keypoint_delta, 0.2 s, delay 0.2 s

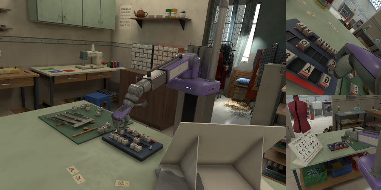R -78 476 957, 0 100 0, -64 0 -77, 3, tips 15 31 122, 15 66 123, 7 33 76, -8 29 69, -17 31 61. Base. Camera 518, 2 27 96, 100 -8 0

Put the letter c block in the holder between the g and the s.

R500502500497500497503500504t500503499i501495499m500500500r500500499l501500501 B500500500
